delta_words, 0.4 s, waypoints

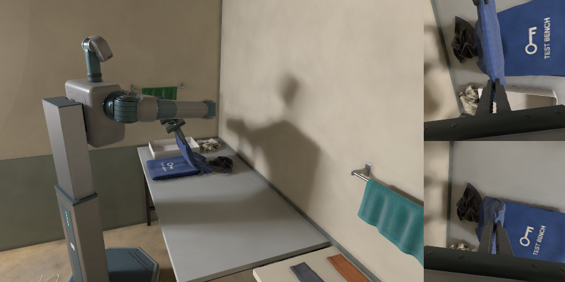R -168 665 1699, 41 90 16, -83 44 -33, 8. L -235 666 1871, 41 90 16, -84 44 -33, 7. Base. Camera 900, 1 36 93, 100 -2 0

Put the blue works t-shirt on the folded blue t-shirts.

R left 8 down 6 near 3 tipaway 0 close 2 L left 8 down 6 near 3 tipright 1 close 3 B500500500
